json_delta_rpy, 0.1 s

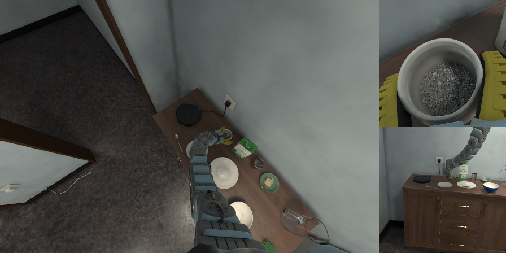R 364 -443 29, -22 -79 -57, -96 27 0, 84. Base. Camera 265 -34 1039, 29 -22 -93, -60 -80 0

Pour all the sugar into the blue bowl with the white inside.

{"arm": {"position": {"x": 0.2, "y": 1.1, "z": 4.0}, "grip": 0.80}}
